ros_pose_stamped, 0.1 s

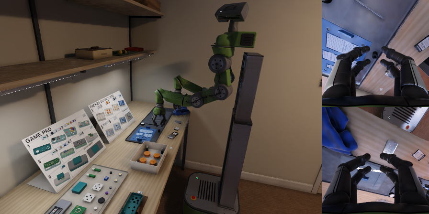R 403 -192 114, 0 0 -100, -40 91 0, 21, tips 18 -18 147, 18 18 147, -18 18 147, -18 -18 147. L 482 85 63, 0 0 -100, -88 -48 0, 25, tips 18 20 147, 18 -20 146, -18 -20 146, -18 21 147. Base. Camera 82 1399 730, 27 -90 -35, -95 -30 3
right_pose: {position: {x: 0.4028, y: -0.1917, z: 0.1143}, orientation: {x: 0.206, y: -0.978, z: 0.001, w: 0.001}}
right_gripper: {position: 0.0207}
right_thumb: {thumb_x: 0.0180, thumb_y: -0.0183, thumb_z: 0.1467}
right_index: {index_x: 0.0184, index_y: 0.0183, index_z: 0.1468}
right_middle: {middle_x: -0.0184, middle_y: 0.0184, middle_z: 0.1468}
right_ring: {ring_x: -0.0184, ring_y: -0.0185, ring_z: 0.1468}
left_pose: {position: {x: 0.4821, y: 0.0851, z: 0.0626}, orientation: {x: -0.859, y: 0.511, z: 0.000, w: 0.003}}
left_gripper: {position: 0.0249}
left_thumb: {thumb_x: 0.0183, thumb_y: 0.0204, thumb_z: 0.1467}
left_index: {index_x: 0.0184, index_y: -0.0205, index_z: 0.1463}
left_middle: {middle_x: -0.0184, middle_y: -0.0201, middle_z: 0.1463}
left_ring: {ring_x: -0.0184, ring_y: 0.0209, ring_z: 0.1469}
base: {forward: 0.0000, left: 0.0000, turn_left: 0.000}

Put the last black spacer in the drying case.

right_pose: {position: {x: 0.4029, y: -0.1919, z: 0.1142}, orientation: {x: 0.206, y: -0.978, z: 0.001, w: 0.001}}
right_gripper: {position: 0.0214}
right_thumb: {thumb_x: 0.0180, thumb_y: -0.0184, thumb_z: 0.1466}
right_index: {index_x: 0.0184, index_y: 0.0186, index_z: 0.1469}
right_middle: {middle_x: -0.0184, middle_y: 0.0187, middle_z: 0.1469}
right_ring: {ring_x: -0.0184, ring_y: -0.0180, ring_z: 0.1463}
left_pose: {position: {x: 0.4817, y: 0.0865, z: 0.0550}, orientation: {x: -0.862, y: 0.507, z: 0.002, w: -0.001}}
left_gripper: {position: 0.0251}
left_thumb: {thumb_x: 0.0183, thumb_y: 0.0209, thumb_z: 0.1467}
left_index: {index_x: 0.0184, index_y: -0.0197, index_z: 0.1463}
left_middle: {middle_x: -0.0184, middle_y: -0.0200, middle_z: 0.1464}
left_ring: {ring_x: -0.0184, ring_y: 0.0213, ring_z: 0.1468}
